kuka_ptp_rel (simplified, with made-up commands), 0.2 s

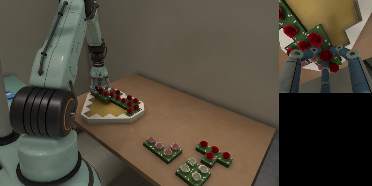R joints -40 41 89 -8 45 -73, 415 355 892, 0 -3 -100, -48 88 -2, 24, tips 0 -20 146, 17 10 146, -17 9 146. Torso joints 289. Base. Camera -179 -437 1421, 67 57 -48, 66 -75 3

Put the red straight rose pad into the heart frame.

PTP_REL {A1 -0.14, A2 0.26, A3 -0.02, A4 -0.37, A5 -0.19, A6 0.40}
GRIP(9.1)
